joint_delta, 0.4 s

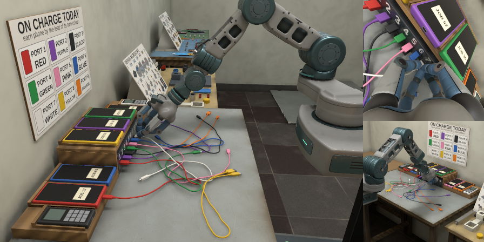R joints 76 -85 52 96 -3 -13 86, 684 -60 51, 69 15 -70, 22 -98 0, 12, tips 0 -20 158, 7 0 156, 0 11 158, -7 0 155. Torso joints 594. Base. Camera 433 862 530, 11 -90 -42, -99 -12 0

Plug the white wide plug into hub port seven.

R493508506489501502500488t500528483i466500473m500463471r532500475 B500500500
